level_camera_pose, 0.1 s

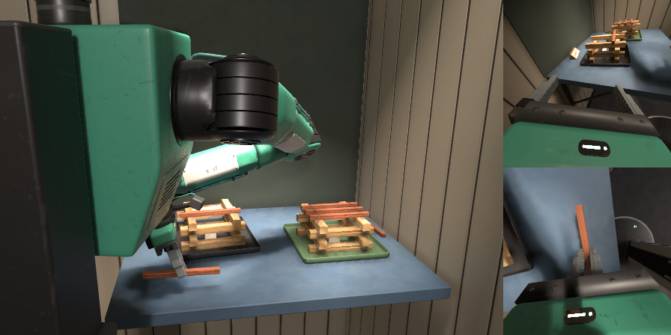R -158 452 832, 29 95 5, 15 1 -99, 12. L -474 398 1029, 83 24 50, 43 30 -85, 110. Base. Camera 510, 0 25 97, 100 0 0
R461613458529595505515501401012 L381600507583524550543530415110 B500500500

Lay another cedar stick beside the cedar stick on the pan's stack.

R461611462529595505515501401000 L381599507583524550543531415110
